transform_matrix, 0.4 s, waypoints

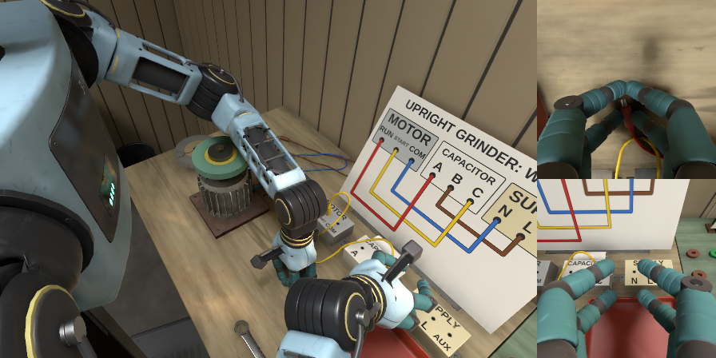R 482 -181 971, 76 20 -62, 26 -97 0, 21, tips 19 -19 131, 19 19 131, -19 19 131, -19 -19 131. L 361 -31 817, -5 -1 -100, -22 98 0, 0, tips 18 6 130, 19 -7 130, -19 -10 131, -19 13 131. Base. Camera 216 -342 1453, 22 66 -72, 95 -33 -2
right matrix: 0.597 0.255 0.761 0.482 0.153 -0.967 0.204 -0.181 0.788 -0.005 -0.616 0.971; gripper: 0.021; thumb: 0.019 -0.019 0.131; index: 0.019 0.019 0.131; middle: -0.019 0.019 0.131; ring: -0.019 -0.019 0.131
left matrix: -0.975 -0.215 -0.045 0.361 -0.215 0.977 -0.010 -0.031 0.046 0.000 -0.999 0.817; gripper: 0.000; thumb: 0.018 0.006 0.130; index: 0.019 -0.007 0.130; middle: -0.019 -0.010 0.131; ring: -0.019 0.013 0.131
base: 0.000 0.000 0.000

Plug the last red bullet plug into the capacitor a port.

right matrix: 0.597 0.255 0.761 0.482 0.154 -0.967 0.203 -0.181 0.788 -0.004 -0.616 0.971; gripper: 0.022
left matrix: -0.975 -0.214 -0.050 0.358 -0.214 0.977 -0.008 -0.031 0.051 0.003 -0.999 0.816; thumb: 0.018 0.008 0.130; index: 0.019 -0.008 0.130; middle: -0.019 -0.009 0.130; ring: -0.019 0.011 0.130
